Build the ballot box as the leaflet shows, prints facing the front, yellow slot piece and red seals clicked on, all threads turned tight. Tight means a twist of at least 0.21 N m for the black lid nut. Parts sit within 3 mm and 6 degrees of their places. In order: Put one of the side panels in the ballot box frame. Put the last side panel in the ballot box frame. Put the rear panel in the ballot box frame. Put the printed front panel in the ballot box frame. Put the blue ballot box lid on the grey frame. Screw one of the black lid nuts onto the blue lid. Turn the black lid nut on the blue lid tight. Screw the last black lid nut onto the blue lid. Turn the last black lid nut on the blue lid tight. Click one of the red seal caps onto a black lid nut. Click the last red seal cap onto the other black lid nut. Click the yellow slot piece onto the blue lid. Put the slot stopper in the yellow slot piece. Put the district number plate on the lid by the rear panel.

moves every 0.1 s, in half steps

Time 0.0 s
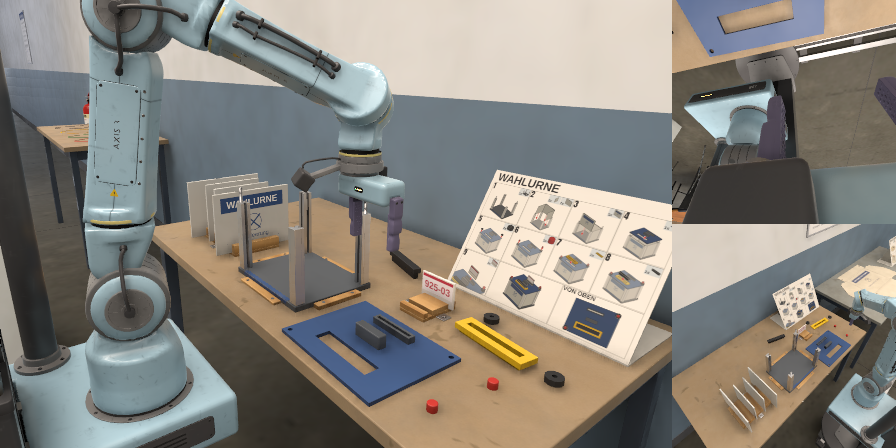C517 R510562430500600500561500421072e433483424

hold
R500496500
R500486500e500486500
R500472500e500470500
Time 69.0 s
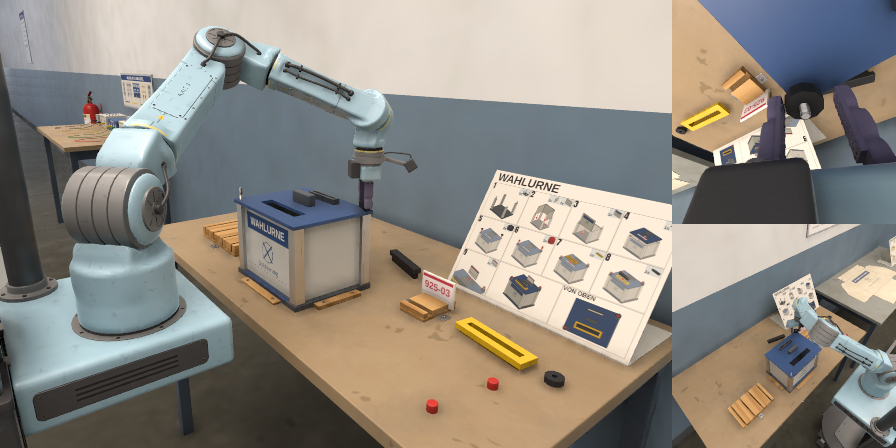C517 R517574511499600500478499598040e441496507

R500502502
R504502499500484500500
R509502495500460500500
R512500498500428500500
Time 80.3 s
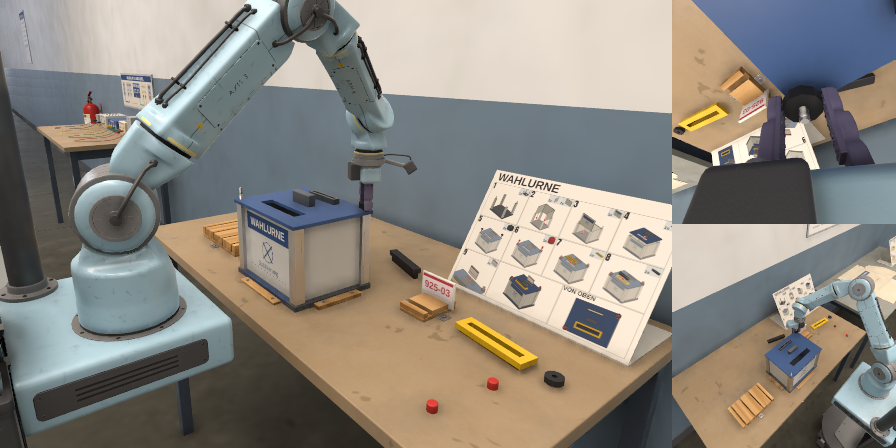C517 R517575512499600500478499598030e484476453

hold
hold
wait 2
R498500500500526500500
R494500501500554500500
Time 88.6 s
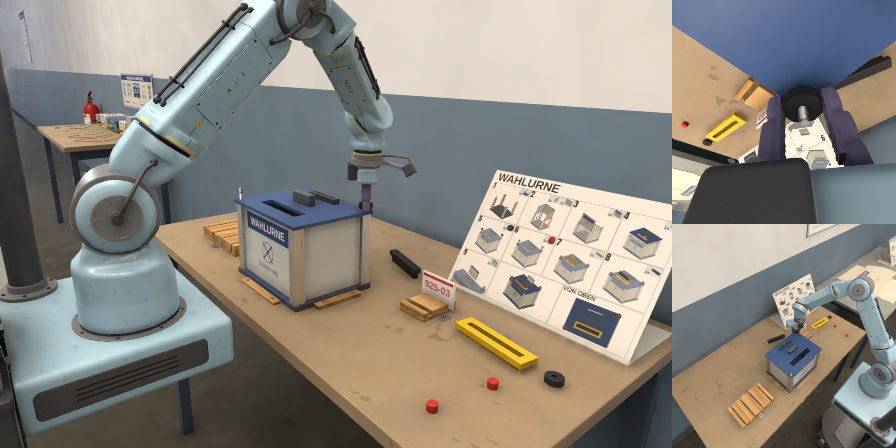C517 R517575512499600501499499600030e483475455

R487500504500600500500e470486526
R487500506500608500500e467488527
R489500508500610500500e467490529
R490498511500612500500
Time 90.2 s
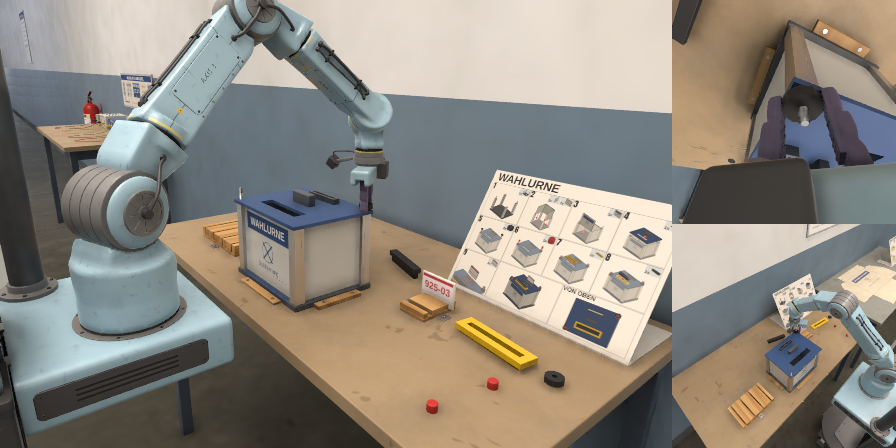C517 R518576519500600500472500404030e460478483

R511496492500616500500
R510496489500616500500
R508496487500614500500
R505496485500614500500
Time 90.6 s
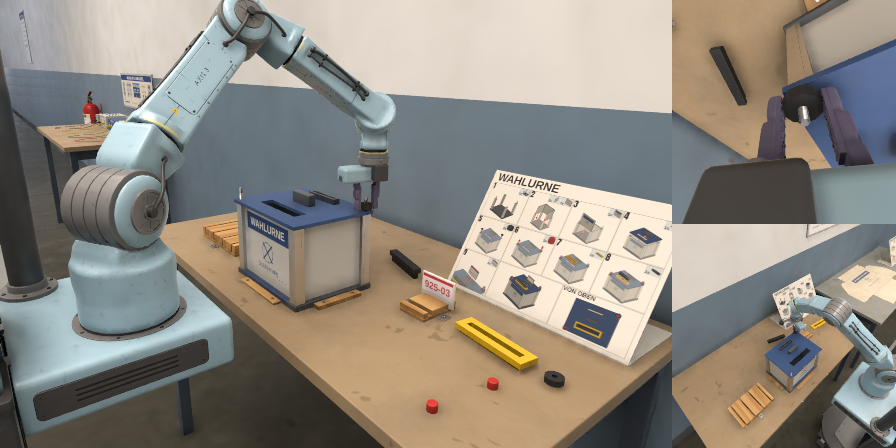C517 R520576516499600500404499472030e455482491

R501496484500616500500
R498496486500616500500
R494496485500614500500
R492496487500614500500
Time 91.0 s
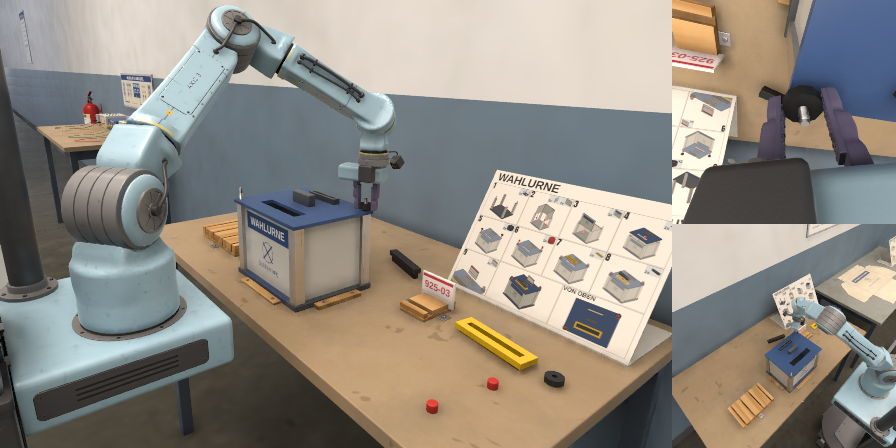C517 R520576514499600500412499547030e449488498

R490496488500614500500
R487496492500614500500
R485494494500614500500
R486494498500596500500
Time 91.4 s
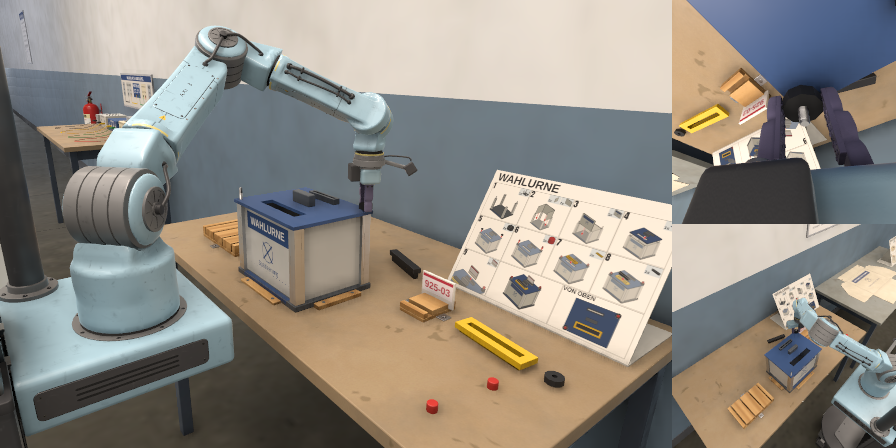C517 R517576512499600501488499599030e442495506

R490494500500574500500
R494494501500546500500
hold
hold
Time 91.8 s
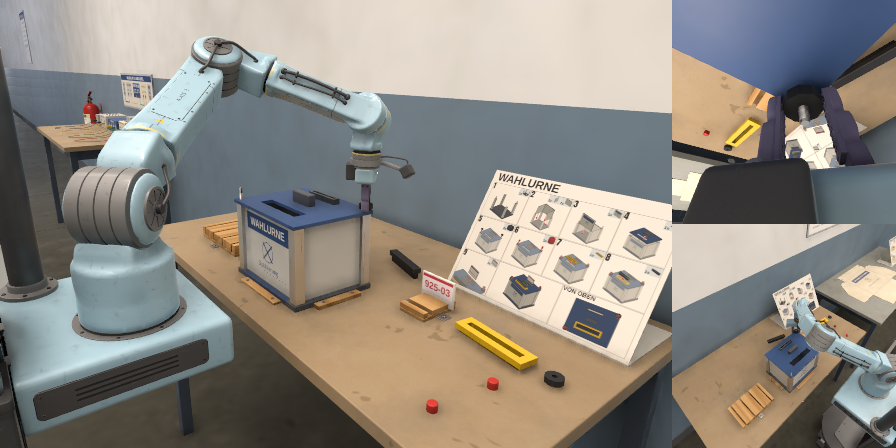C517 R516576512499600500514500599030e439500510

R498496500502502500510
R498496500502502500508
hold
hold
hold
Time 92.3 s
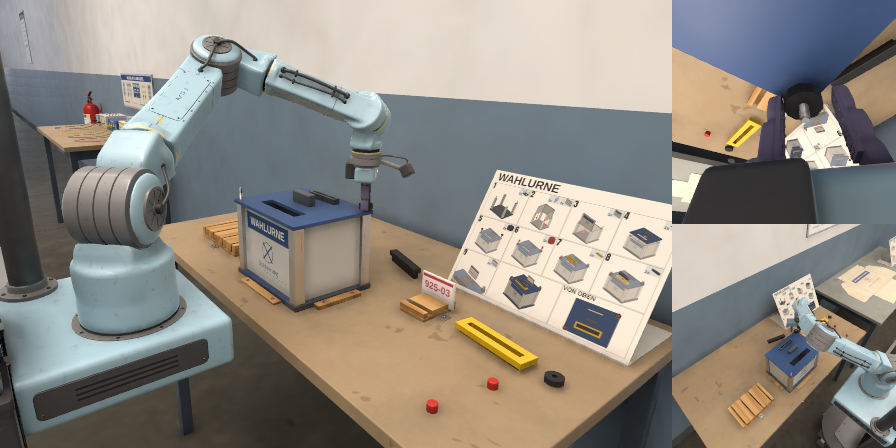C517 R516575512499600501515499599038e439499509

hold
hold
R500486498
R499466496500496500508
R499438494500474500500
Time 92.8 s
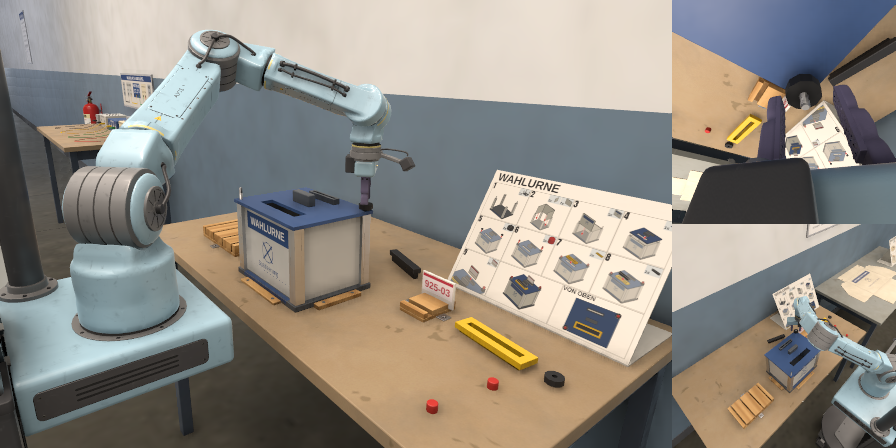C517 R516570511499600501511499599044e438497508

R503424496500448500500
R512440488500436500500
R522468475500434500500
R537504457500430500500
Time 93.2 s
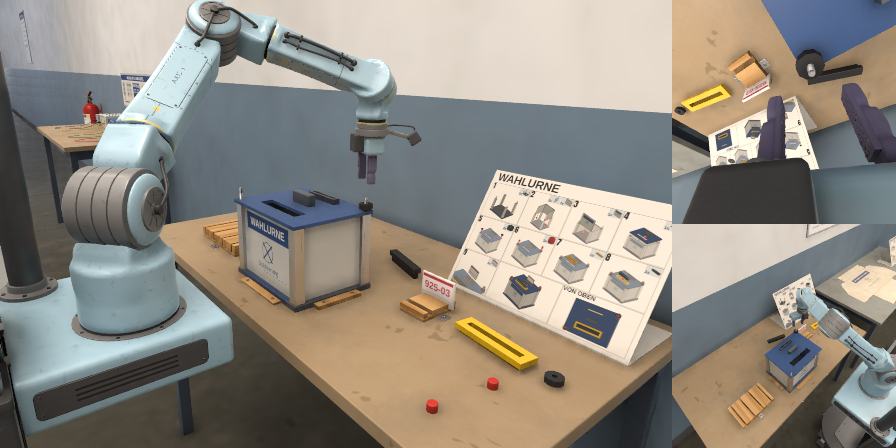C517 R519559507499600501463499593046e441485498

R550532443500424500500
R559546433500418500500
R562550431500416500500
R562550429500414500500
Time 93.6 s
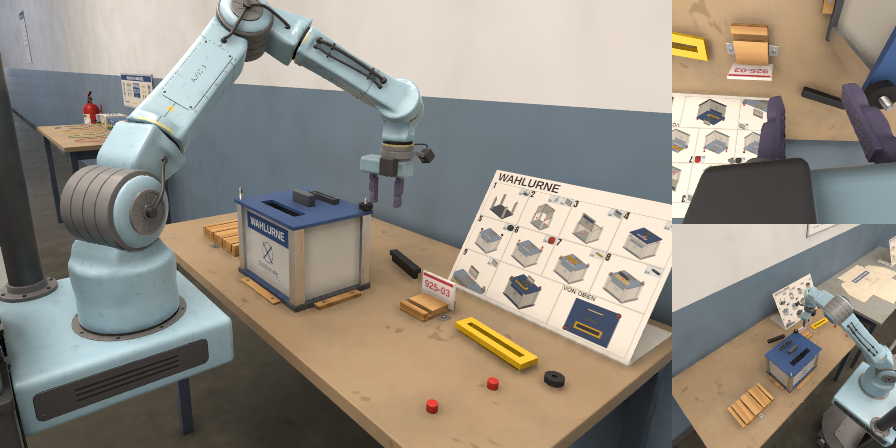C517 R532570493499600500416499554046e458482490

R562550429500414500500
R562550427500414500500
R562552429500414500500
R562552431500414500500
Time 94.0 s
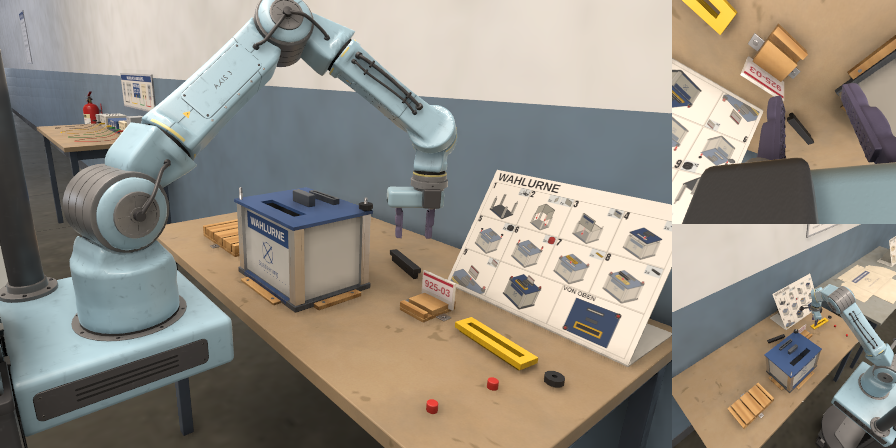C517 R546581477499600500400499490046e476484478

R562550429500414500500
R564550427502414498500
R564552429502414498500
R562550429500414500500
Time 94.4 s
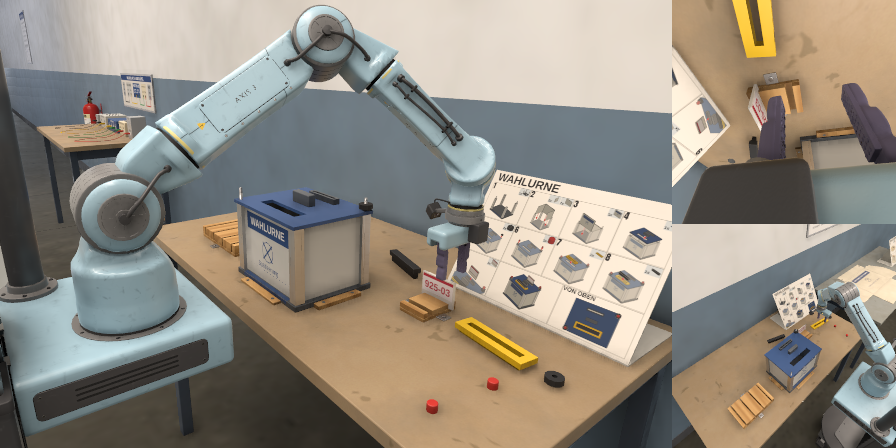C517 R561592461499600501427500431046e494491463

R560550431500414500500
R562552429500414500500
R562552429500414498500
R562550431500416498500
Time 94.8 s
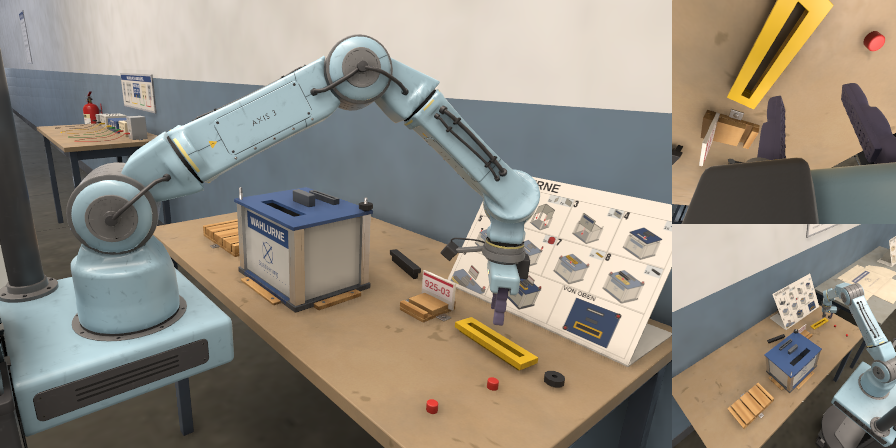C517 R574604446499600501485501401046e508502446

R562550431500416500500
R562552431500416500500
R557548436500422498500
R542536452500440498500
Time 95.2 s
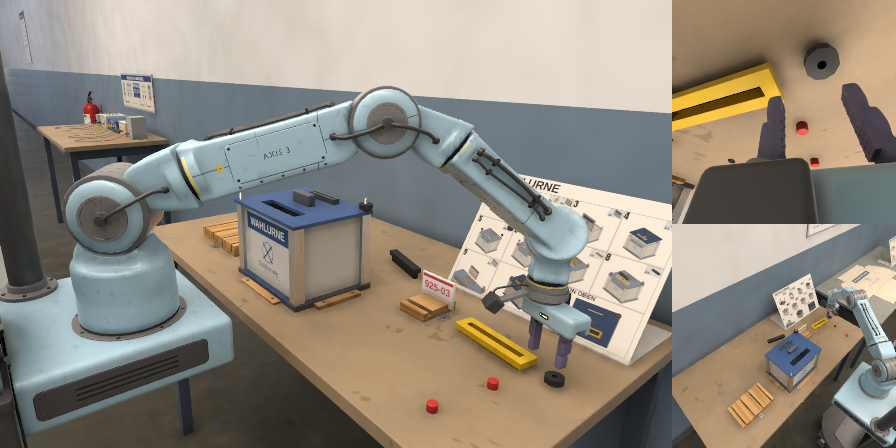C517 R587614431499600501543502410046e517518430

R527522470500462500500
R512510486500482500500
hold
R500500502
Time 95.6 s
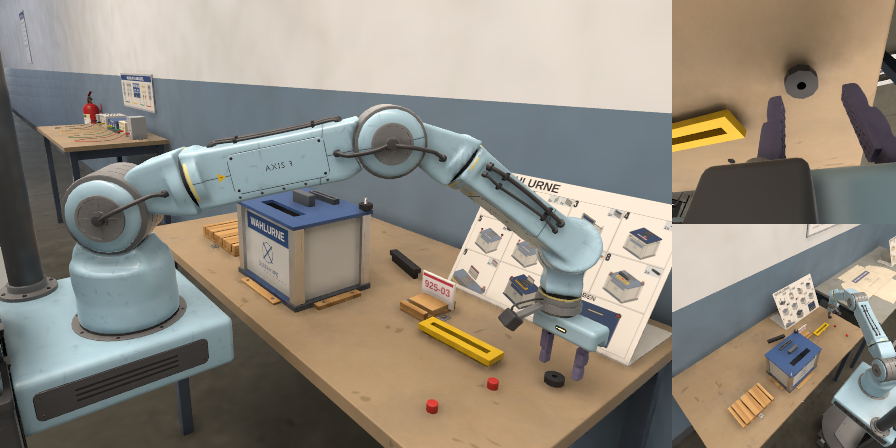C517 R590616428499600502554502416046e519524426

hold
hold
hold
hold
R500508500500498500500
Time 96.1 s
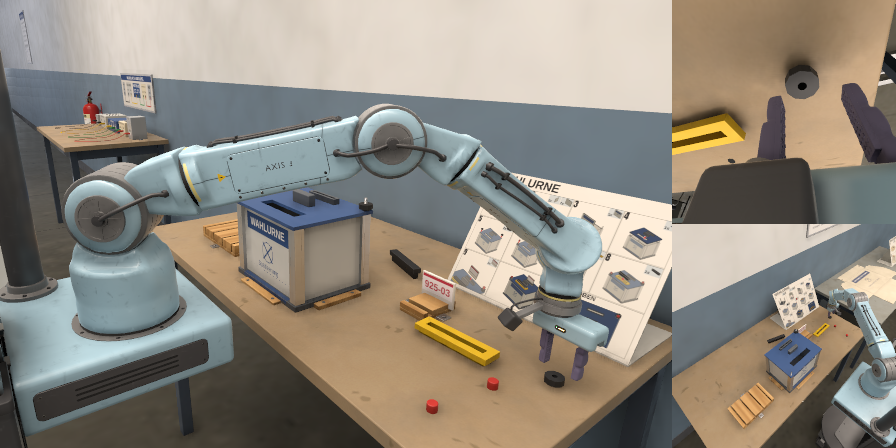C517 R590616429499600502554502416046e519524426

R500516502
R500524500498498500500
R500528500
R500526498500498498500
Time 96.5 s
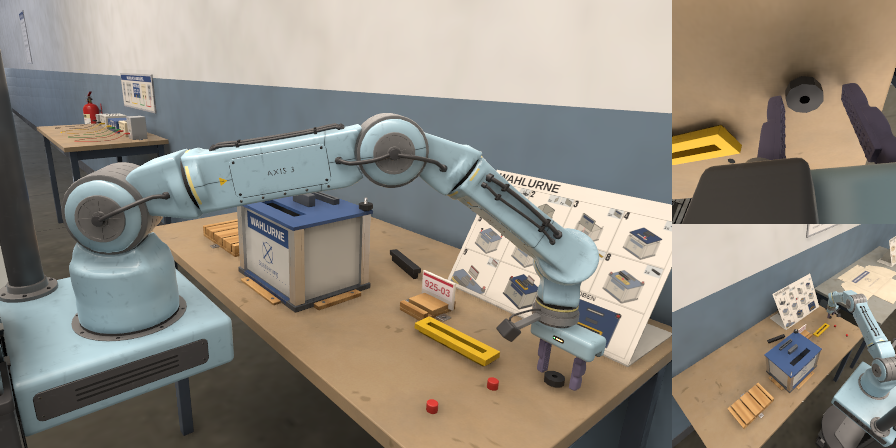C517 R590622429500600501555501417046e520528427

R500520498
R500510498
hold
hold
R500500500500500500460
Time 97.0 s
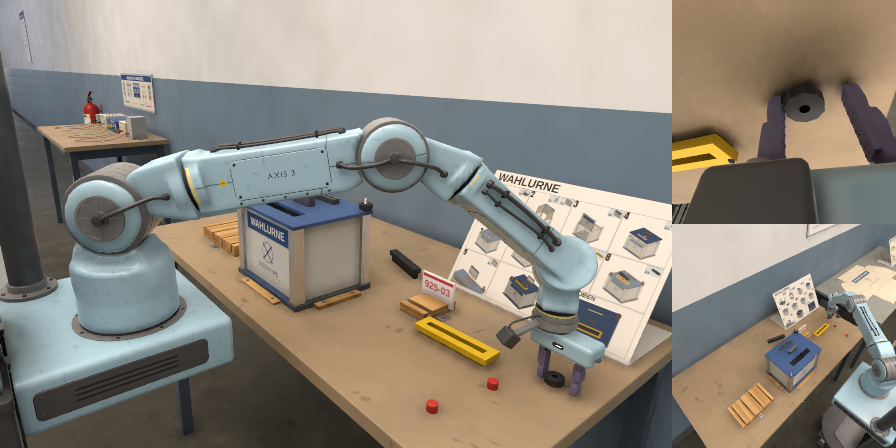C517 R590624428500600501556501417046e520529426

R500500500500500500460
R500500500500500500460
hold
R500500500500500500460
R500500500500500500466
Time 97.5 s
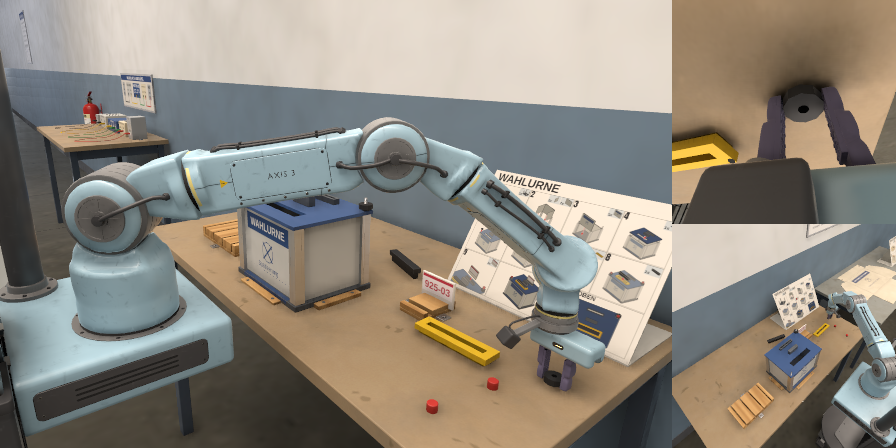C517 R590624428500600501556501417031e520529426

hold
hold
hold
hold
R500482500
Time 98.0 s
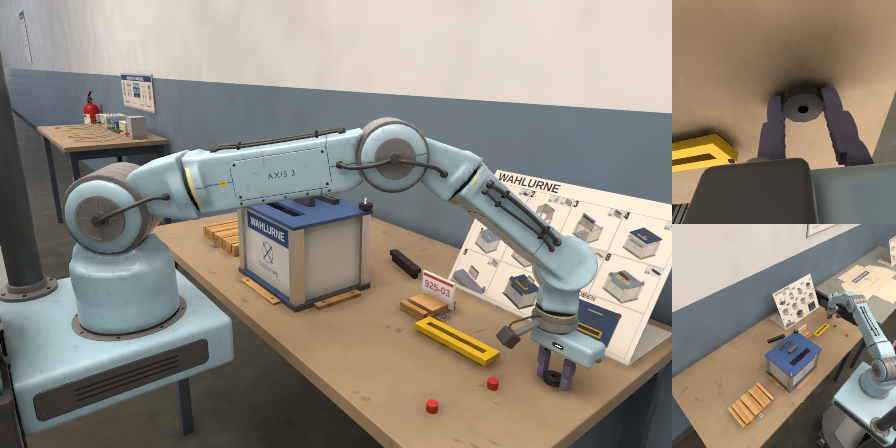C517 R590624428500600501556501417030e520529426

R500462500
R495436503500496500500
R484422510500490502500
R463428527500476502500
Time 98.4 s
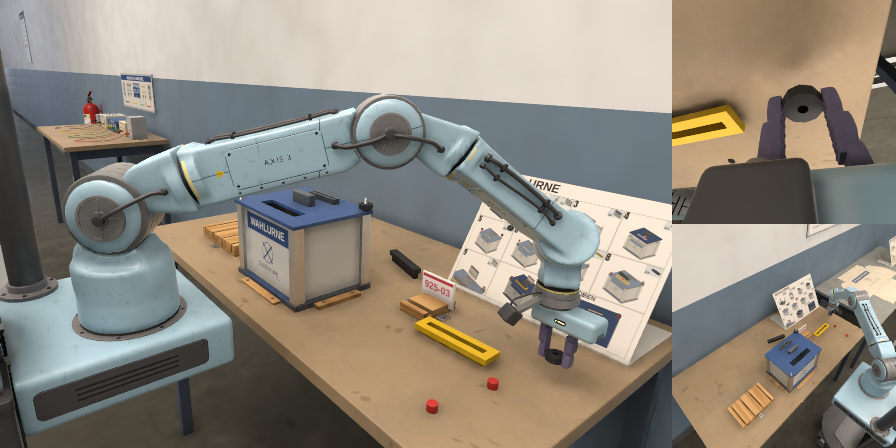C517 R589611429500600501559501419030e518519427

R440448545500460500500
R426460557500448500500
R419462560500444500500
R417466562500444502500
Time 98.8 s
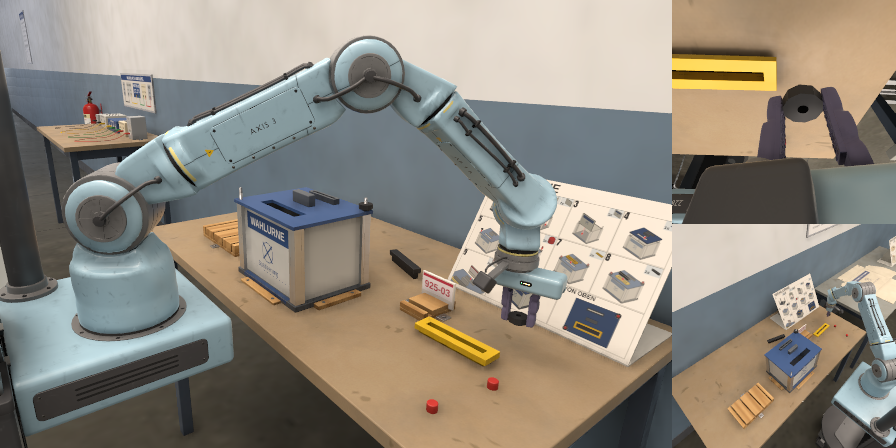C517 R573601440500600501584500445030e509500430

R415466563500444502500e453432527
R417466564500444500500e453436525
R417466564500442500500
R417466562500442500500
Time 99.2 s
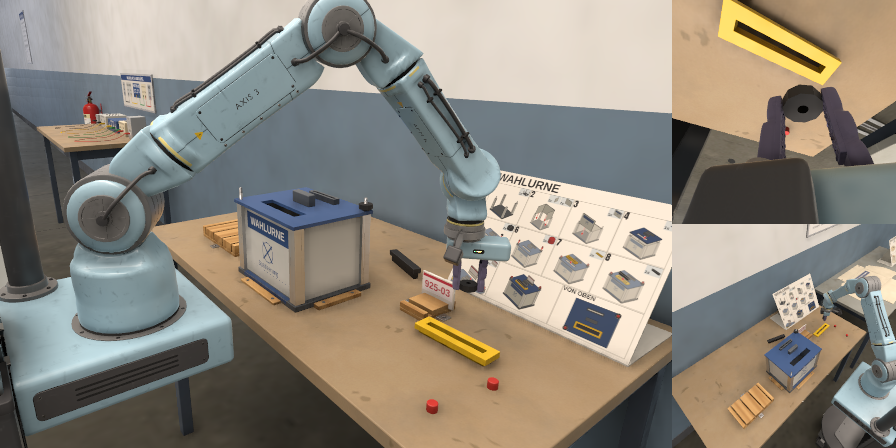C517 R557594453500600501598500481030e499485435

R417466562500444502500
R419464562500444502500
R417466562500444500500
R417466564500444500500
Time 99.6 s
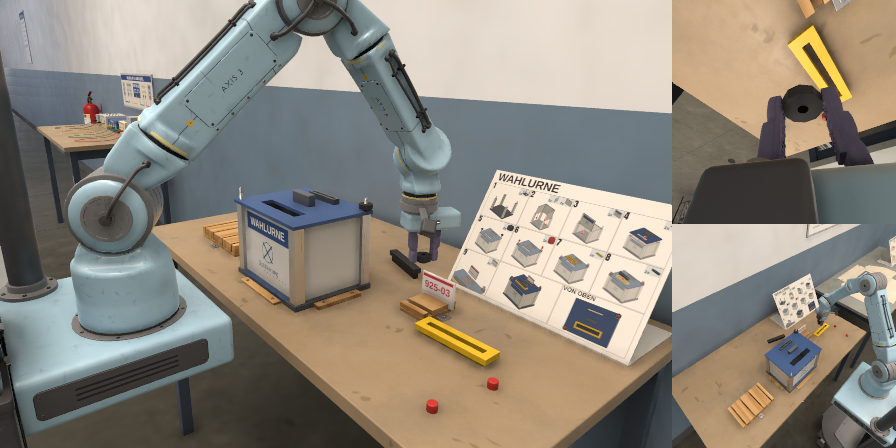C517 R536586468500600500596500529030e488475438

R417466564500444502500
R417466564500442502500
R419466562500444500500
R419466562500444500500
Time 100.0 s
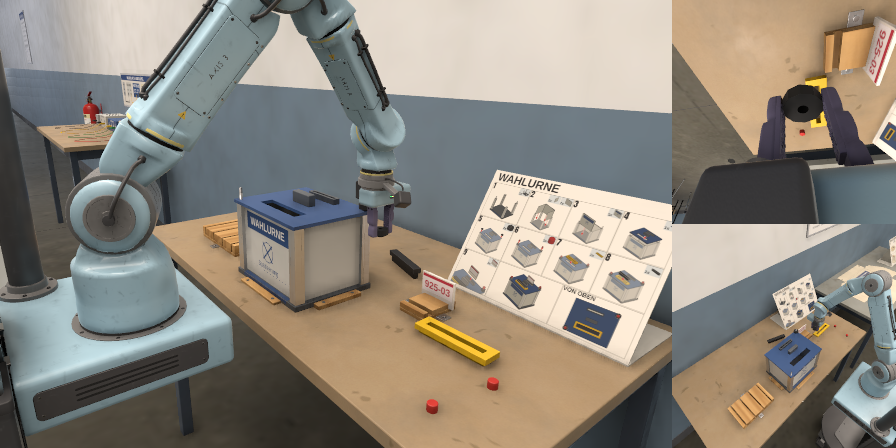C517 R517578482500600500574500568030e478467441

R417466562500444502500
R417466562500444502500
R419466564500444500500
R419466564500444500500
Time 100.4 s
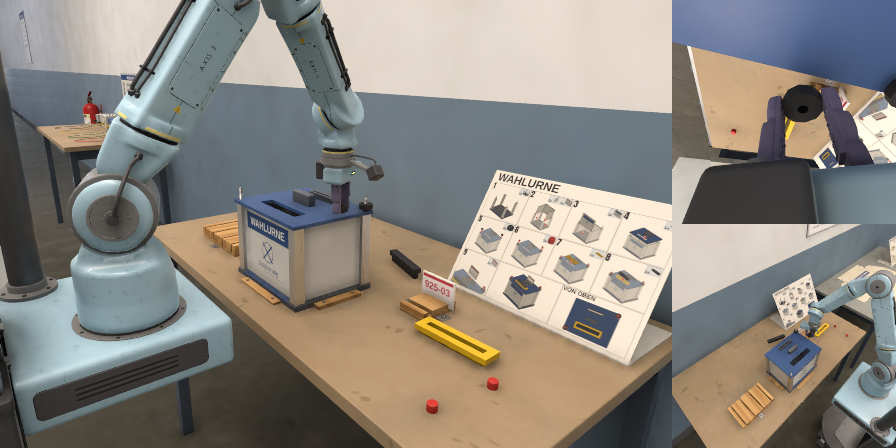C517 R501571493500600500543500590030e469462444

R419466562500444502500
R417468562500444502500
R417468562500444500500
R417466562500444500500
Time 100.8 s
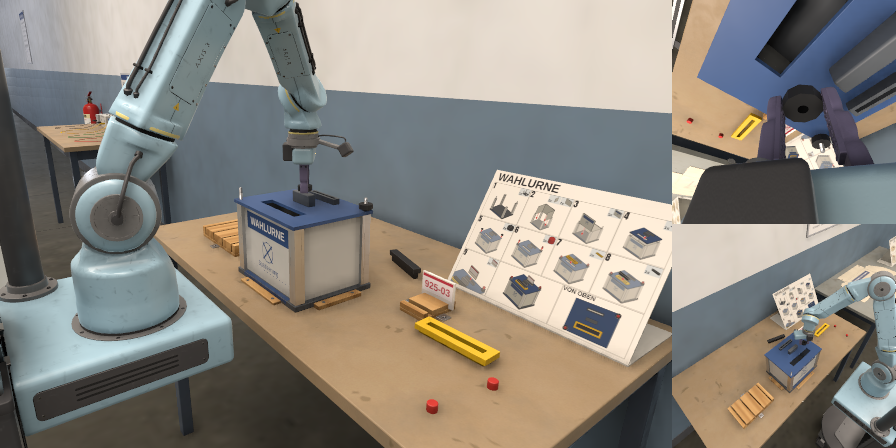C517 R480563509500600500495500600030e463460448

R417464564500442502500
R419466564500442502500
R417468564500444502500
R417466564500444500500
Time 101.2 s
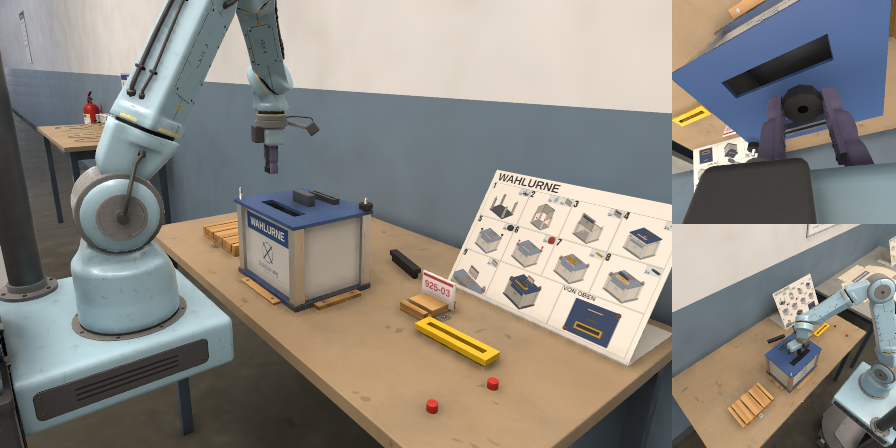C517 R464556520500600500458500591030e459460453

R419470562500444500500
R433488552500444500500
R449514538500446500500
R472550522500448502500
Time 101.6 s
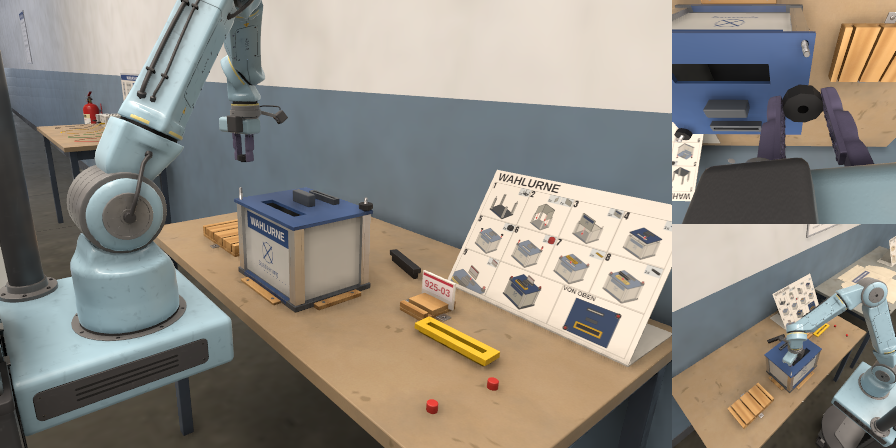C517 R448552533500600500424500565030e459463462

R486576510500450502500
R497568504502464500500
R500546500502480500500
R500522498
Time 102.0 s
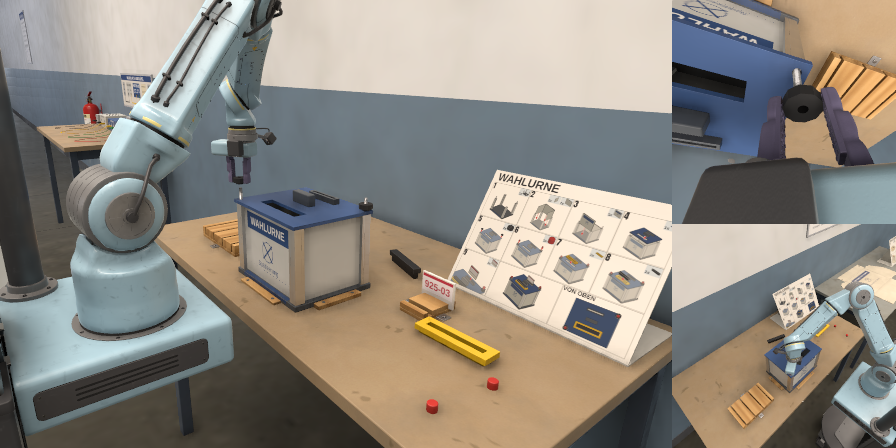C517 R445566535500600500407500536030e464470469

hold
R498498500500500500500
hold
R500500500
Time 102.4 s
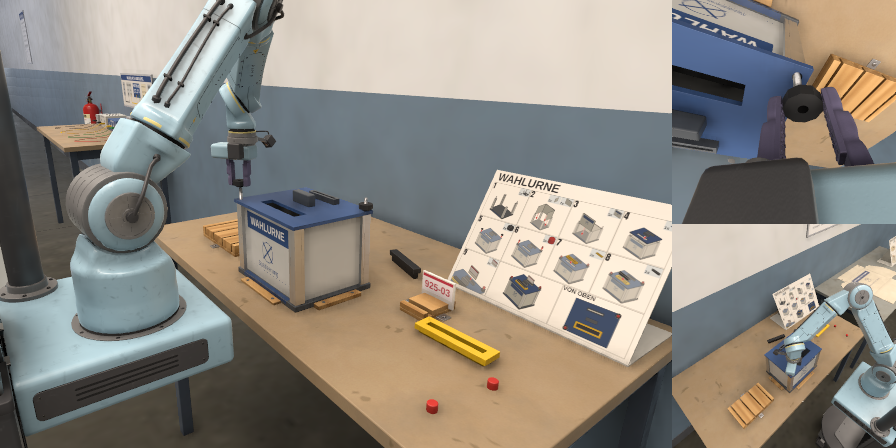C517 R445567535499600500407500536030e464470470

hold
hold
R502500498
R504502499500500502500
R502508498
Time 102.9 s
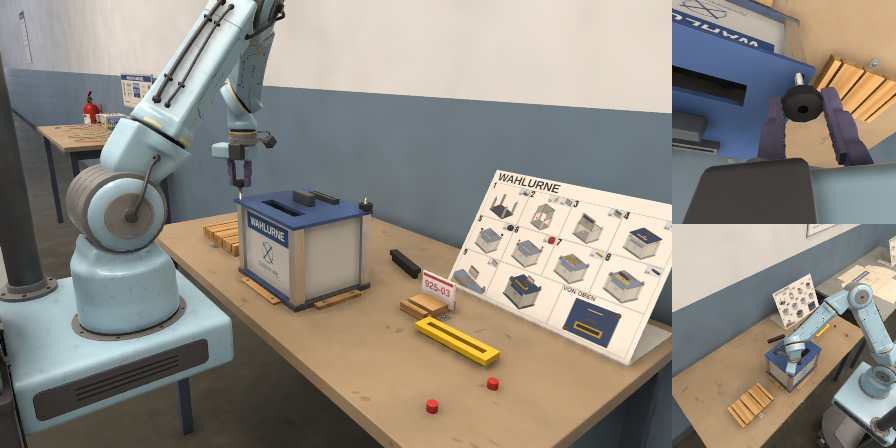C517 R446568534499600500407499536030e465470469

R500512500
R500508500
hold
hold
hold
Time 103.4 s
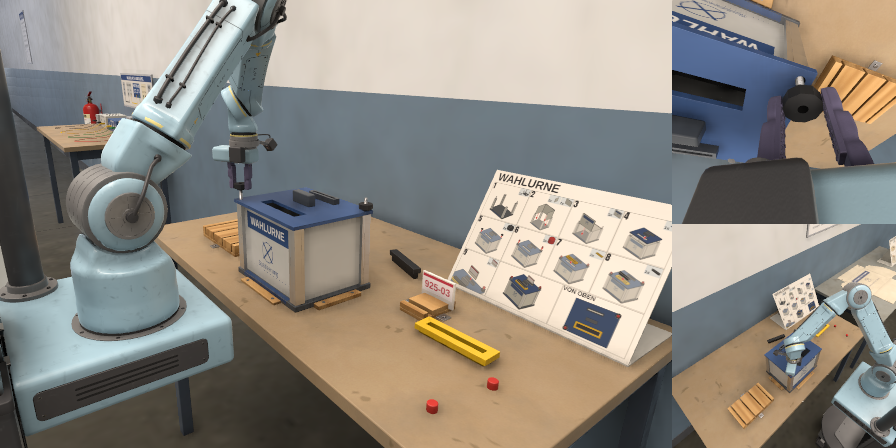C517 R446569534499600500407499536030e466471470

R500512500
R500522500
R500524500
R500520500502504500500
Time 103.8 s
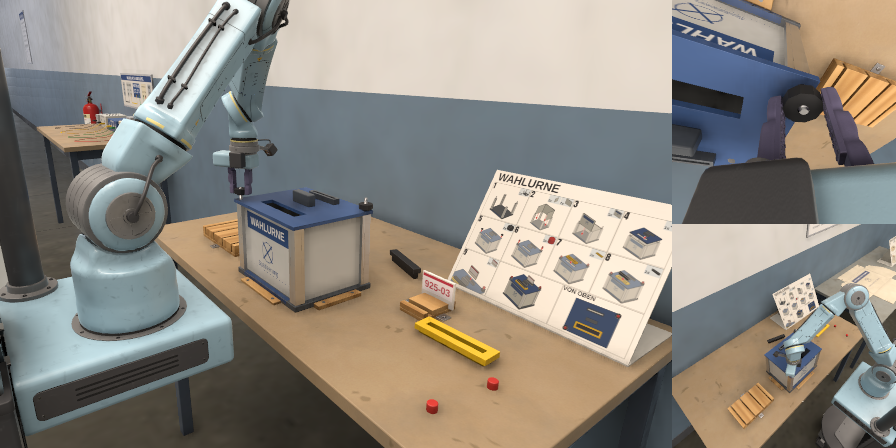C517 R446573534499600500407499536030e466473472

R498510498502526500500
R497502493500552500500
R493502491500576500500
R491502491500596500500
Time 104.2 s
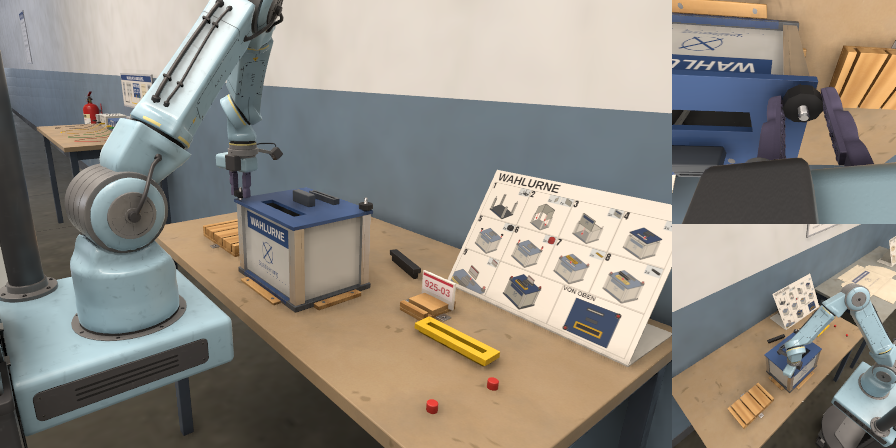C517 R445574533499600500425499566030e463471472

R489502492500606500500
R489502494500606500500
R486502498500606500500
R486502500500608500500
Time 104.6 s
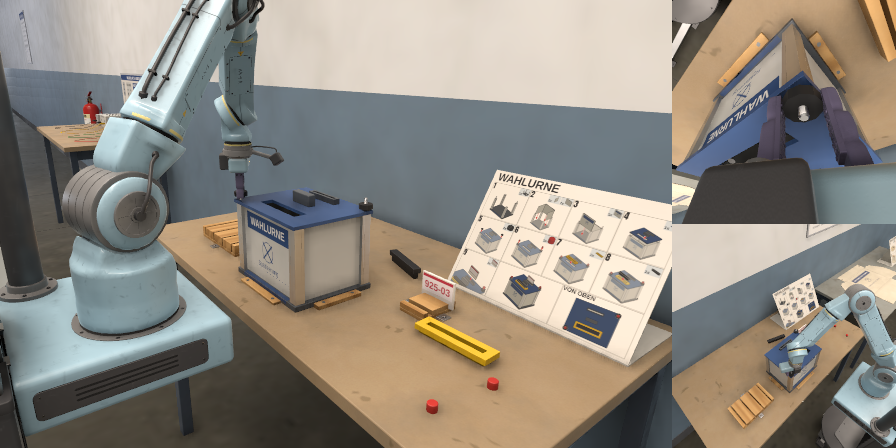C517 R442574532499600501497499600030e454467473

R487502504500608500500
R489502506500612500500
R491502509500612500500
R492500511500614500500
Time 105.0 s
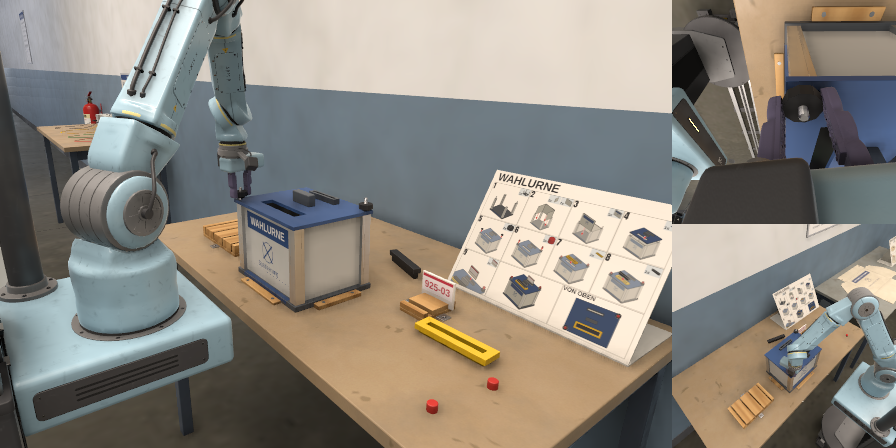C517 R439574533499600501565500576030e445465475

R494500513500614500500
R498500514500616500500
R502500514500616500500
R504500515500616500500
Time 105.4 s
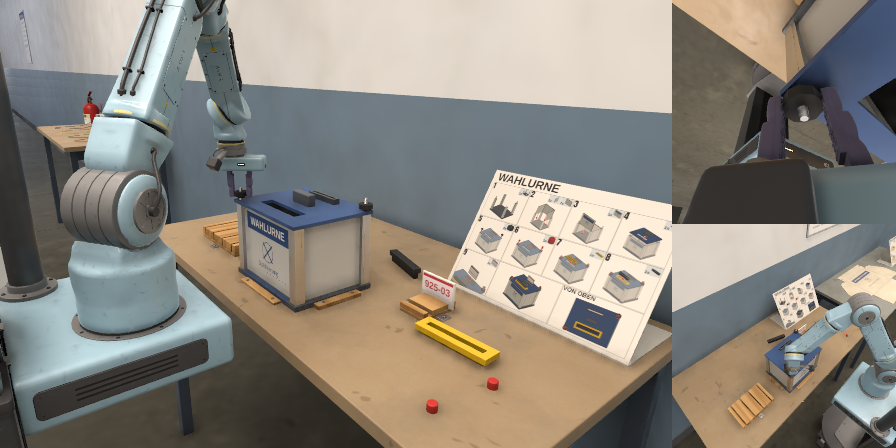C517 R438574536500600500599500488030e436465478

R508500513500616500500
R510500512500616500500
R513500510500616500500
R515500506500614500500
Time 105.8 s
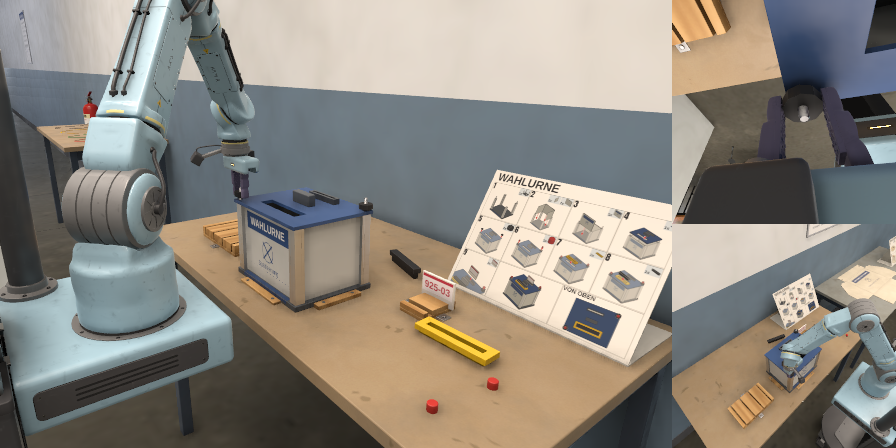C517 R440574539500600499554499416030e429466481

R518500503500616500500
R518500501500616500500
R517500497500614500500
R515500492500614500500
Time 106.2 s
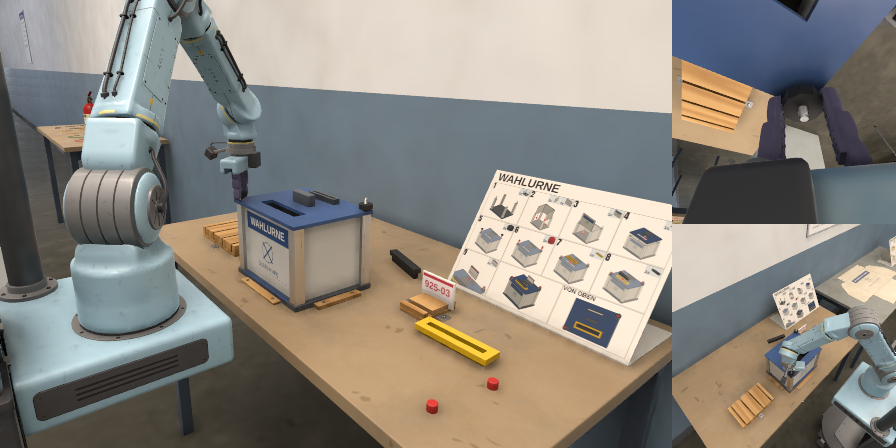C517 R443574539499600499468499405030e423468483

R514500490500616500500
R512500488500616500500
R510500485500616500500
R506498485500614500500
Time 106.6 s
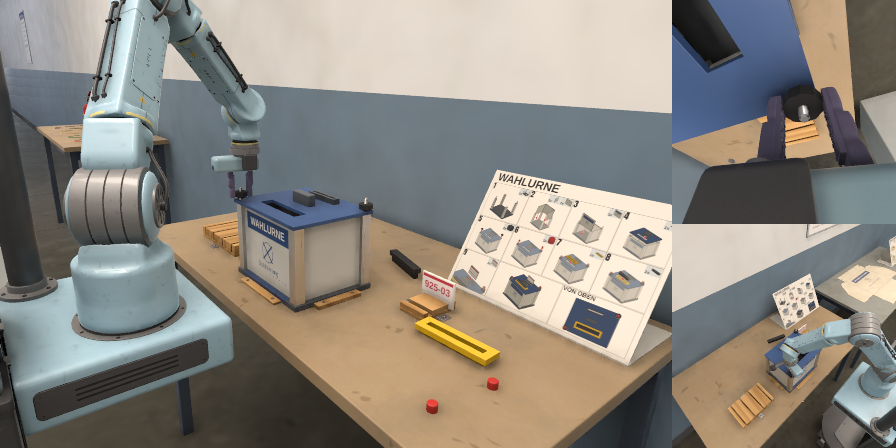C517 R445575537499600500407499464030e415469485

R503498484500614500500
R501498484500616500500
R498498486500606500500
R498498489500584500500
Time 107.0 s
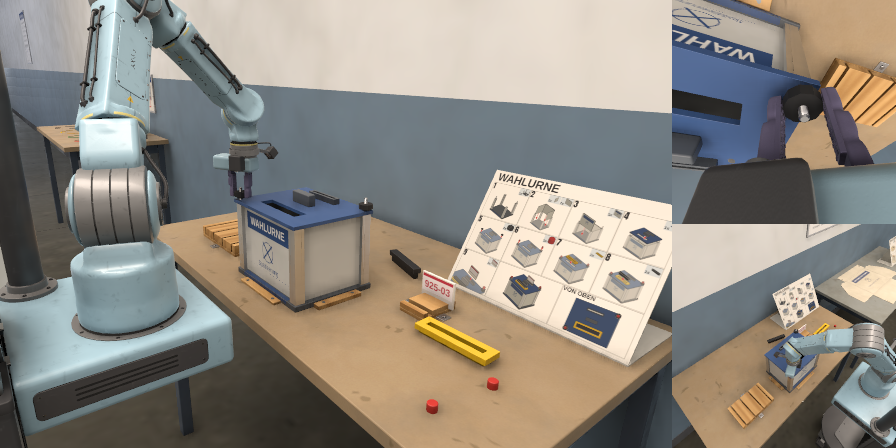C517 R445575534499600500408499539030e405471486

R497498491500554500500e465514506
R501498496500524500500
R502498498500506500510
R502498498
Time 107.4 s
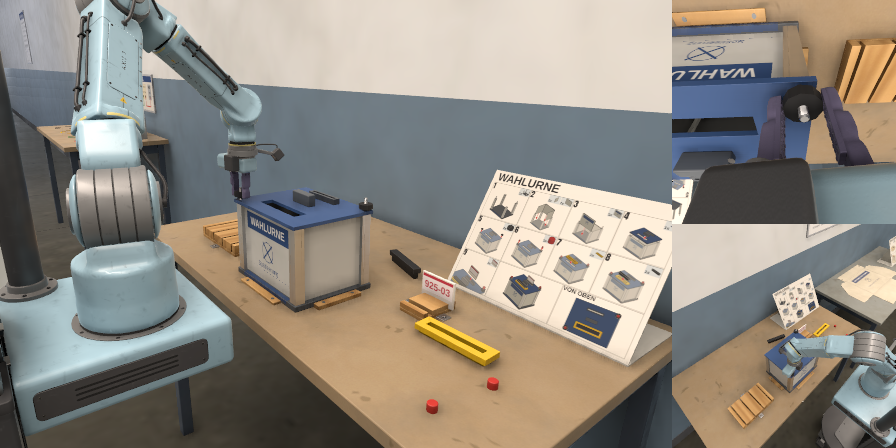C517 R445575533499600500426499567030e400473487

hold
hold
R502502500500488500500
R508502501500464500500
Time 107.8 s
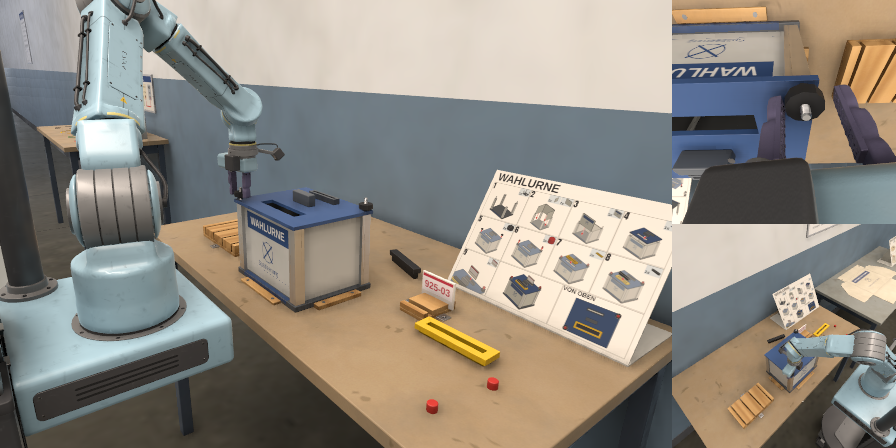C517 R445575533499600500424499565040e401473487

R509500506500436500500
R508500511500406500500
R505500517500390500500
R501500518500384500500
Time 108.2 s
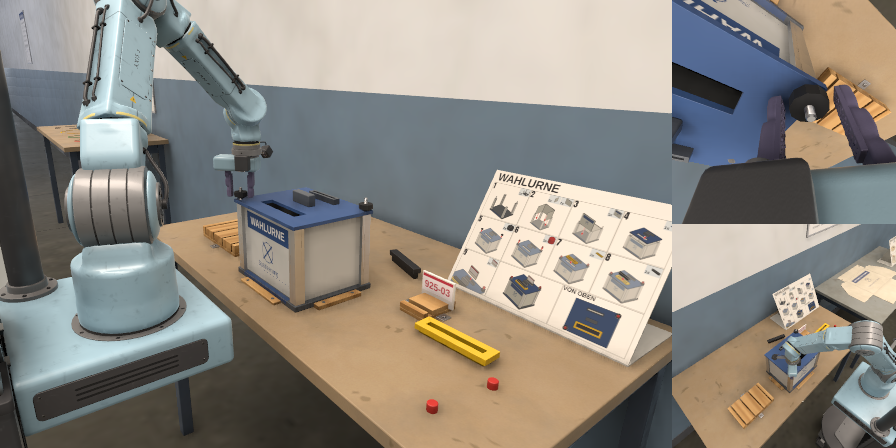C517 R447575535499600500400499504040e410470486

R497500518500384500500
R491500517500384500500
R489500517500382500500
R486500514498384500500
